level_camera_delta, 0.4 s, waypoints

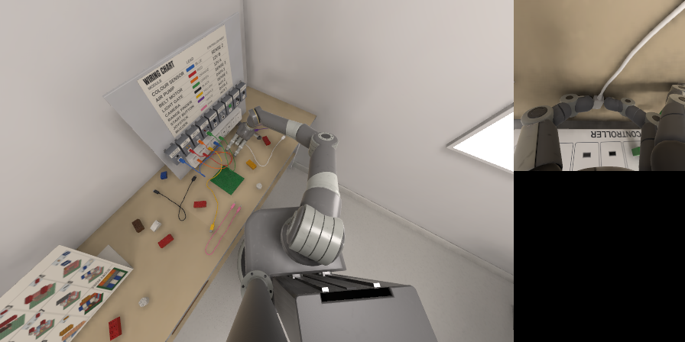R -119 916 725, -43 90 12, -41 -7 -91, 16, tips 0 -21 157, 30 122 159, 0 18 160, -30 121 160. Base. Head -4 62. Camera 923, 0 88 47, 100 0 0

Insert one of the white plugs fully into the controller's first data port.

R499502500500500500484t500515492i500495504m500474484r500497503 B500500500 E501500
